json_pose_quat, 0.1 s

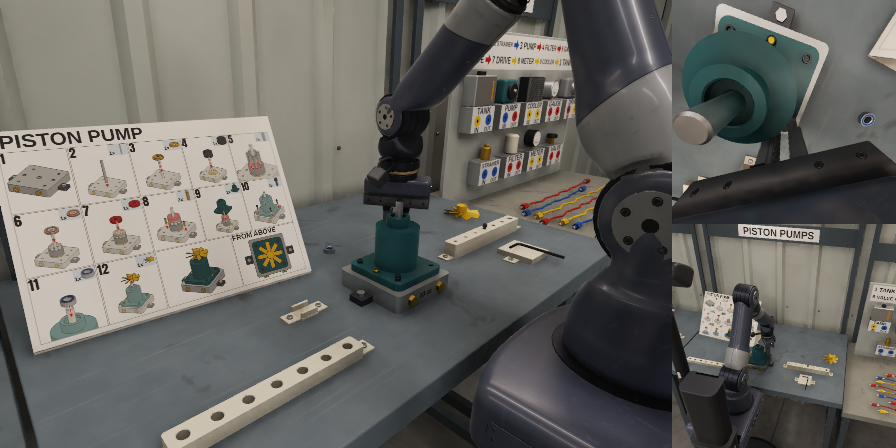R 449 -38 56, 0 0 -100, 82 57 0, 14. Base. Camera -19 519 352, 70 -62 -34, -66 -75 1
{"arm": {"position": [0.449, -0.038, 0.056], "rotation": [0.002, -0.465, -0.885, -0.001], "gripper": 0.014}, "base": [0.000, 0.000, 0.000]}

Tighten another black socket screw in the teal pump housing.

{"arm": {"position": [0.451, -0.036, 0.056], "rotation": [0.002, -0.243, -0.970, 0.000]}}
